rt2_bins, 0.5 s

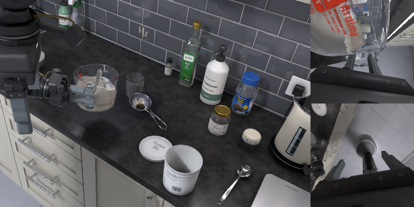R 387 9 1340, 0 0 -100, 0 -100 0, 110. L 485 374 1076, 96 -24 -11, 3 -31 95, 34. Camera 488 -435 1679, 20 77 -61, 98 -18 10

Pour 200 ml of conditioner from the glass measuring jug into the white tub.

0 128 128 128 128 128 128 0 136 54 166 91 144 68 85
